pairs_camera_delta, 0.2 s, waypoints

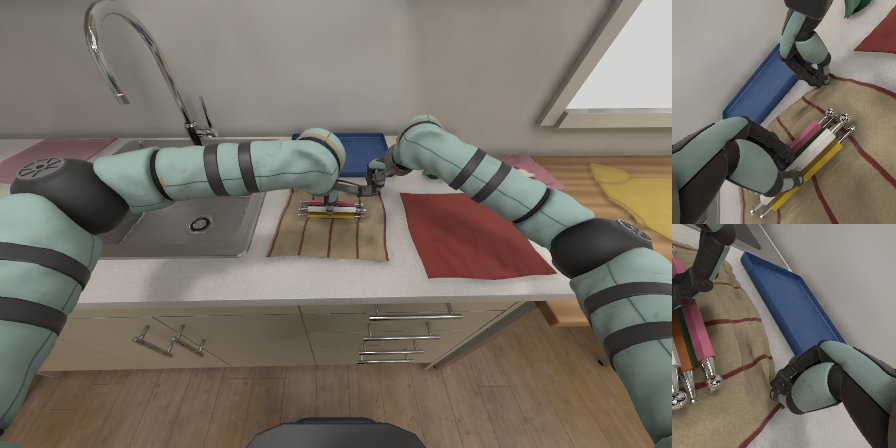R 100 -85 580, 0 68 73, -38 -68 63, 0, tips 13 39 103, 18 46 105, 3 43 104. L -13 -38 517, 0 68 73, -4 73 -68, 9, tips 13 -28 105, 18 -50 106, 3 -50 106. Base. Head 0 35. Camera 1294, 0 -68 -73

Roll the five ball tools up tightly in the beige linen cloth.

R: position x=+0 y=+0 z=+0 thumb thumb_x=+4 thumb_y=+25 thumb_z=-14 index index_x=-1 index_y=-18 index_z=-9 middle middle_x=+1 middle_y=-7 middle_z=-4 | L: position x=+0 y=+2 z=+1 grip=-9 thumb thumb_x=+1 thumb_y=-9 thumb_z=-2 index index_x=+0 index_y=+5 index_z=-2 middle middle_x=+0 middle_y=+3 middle_z=-1 | base forward=+0 left=+0 turn_left=+0.0
